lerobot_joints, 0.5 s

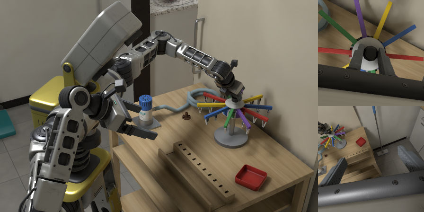R joints 88 59 -22 132 -74 89 37, 319 -153 546, 58 60 -55, 70 -72 -5, 110. L joints 95 88 -103 103 -127 79 88, 405 578 222, 22 53 -82, 93 -38 0, 30. Torso joints 482. Base. Camera 730 -1023 1236, -32 77 -55, 92 39 1
{"right_j1.pos": 88.3, "right_j2.pos": 59.3, "right_j3.pos": -22.3, "right_j4.pos": 131.9, "right_j5.pos": -73.8, "right_j6.pos": 89.4, "right_j7.pos": 37.1, "right_grip.pos": 100, "left_j1.pos": 94.9, "left_j2.pos": 88.3, "left_j3.pos": -103.0, "left_j4.pos": 102.5, "left_j5.pos": -127.0, "left_j6.pos": 78.8, "left_j7.pos": 88.1, "left_grip.pos": 27, "t1.pos": 482.1, "forward.pos": 0.0, "left.pos": 0.0, "turn_left.pos": 0.0}

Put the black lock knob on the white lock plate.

{"right_j1.pos": 88.6, "right_j2.pos": 59.1, "right_j3.pos": -22.5, "right_j4.pos": 131.7, "right_j5.pos": -73.8, "right_j6.pos": 89.6, "right_j7.pos": 37.1, "right_grip.pos": 100, "left_j1.pos": 96.4, "left_j2.pos": 101.3, "left_j3.pos": -103.2, "left_j4.pos": 103.1, "left_j5.pos": -111.7, "left_j6.pos": 53.4, "left_j7.pos": 34.7, "left_grip.pos": 0, "t1.pos": 481.1, "forward.pos": 0.0, "left.pos": 0.0, "turn_left.pos": 0.0}
